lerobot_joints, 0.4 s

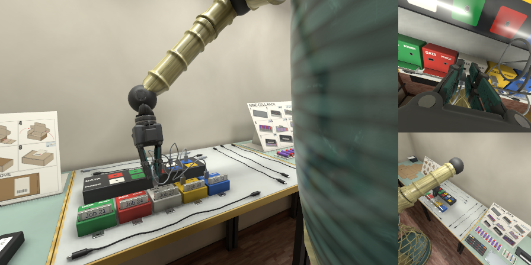R joints 110 29 37 109 -61 -47 -108, 613 -131 866, -27 10 -96, -34 -94 0, 15. Torso joints 751. Base. Camera 153 178 1096, 65 -74 -20, -75 -66 -2
{"j1.pos": 109.6, "j2.pos": 29.3, "j3.pos": 37.0, "j4.pos": 108.5, "j5.pos": -61.2, "j6.pos": -47.3, "j7.pos": -107.6, "grip.pos": 13, "t1.pos": 751.4, "forward.pos": 0.0, "left.pos": 0.0, "turn_left.pos": 0.0}

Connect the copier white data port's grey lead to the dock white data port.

{"j1.pos": 109.0, "j2.pos": 29.0, "j3.pos": 36.9, "j4.pos": 108.2, "j5.pos": -61.4, "j6.pos": -46.8, "j7.pos": -107.5, "grip.pos": 0, "t1.pos": 751.4, "forward.pos": 0.0, "left.pos": 0.0, "turn_left.pos": 0.0}
